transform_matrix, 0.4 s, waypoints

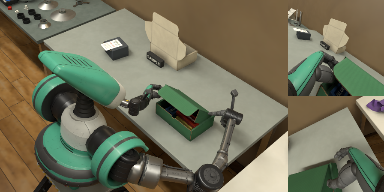R 659 -159 900, 0 82 -58, 80 -35 -49, 70, tips 15 4 124, 24 89 125, 6 89 125, -10 41 66, -21 39 59. L 572 110 900, 82 -33 -46, -45 -88 -17, 0, tips 16 -43 124, 24 -60 126, 6 -55 124, -10 -43 56, -22 -42 51. Base. Camera -352 -783 2066, 49 55 -68, 75 -66 1
right matrix: 0.602 0.798 -0.001 0.659 0.463 -0.348 0.815 -0.159 0.650 -0.491 -0.579 0.900; gripper: 0.070; thumb: 0.015 0.004 0.124; index: 0.024 0.089 0.125; middle: 0.006 0.089 0.125; ring: -0.010 0.041 0.066; little: -0.021 0.039 0.059
left matrix: 0.351 -0.446 0.823 0.572 -0.348 -0.879 -0.328 0.110 0.869 -0.171 -0.464 0.900; gripper: 0.000; thumb: 0.016 -0.043 0.124; index: 0.024 -0.060 0.126; middle: 0.006 -0.055 0.124; ring: -0.010 -0.043 0.056; little: -0.022 -0.042 0.051
base: 0.000 0.000 0.000

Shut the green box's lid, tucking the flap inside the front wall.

right matrix: 0.611 0.772 -0.176 0.682 0.509 -0.213 0.834 -0.129 0.606 -0.599 -0.523 0.895; thumb: 0.015 0.005 0.124; index: 0.023 0.090 0.124; middle: 0.006 0.090 0.125
left matrix: 0.357 -0.455 0.816 0.573 -0.357 -0.874 -0.331 0.109 0.863 -0.173 -0.474 0.897; thumb: 0.013 -0.055 0.119; index: 0.022 -0.048 0.122; middle: 0.006 -0.053 0.122; ring: -0.010 -0.042 0.056; little: -0.021 -0.042 0.051
